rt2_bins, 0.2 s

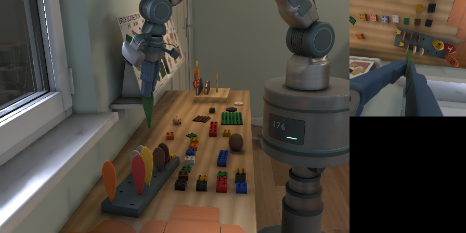R 607 -213 276, 9 -15 -98, 89 45 1, 5. Base. Camera 1299 702 569, -63 -71 -31, -74 67 -4

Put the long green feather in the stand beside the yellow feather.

0 93 112 131 130 128 112 255 128 128 128
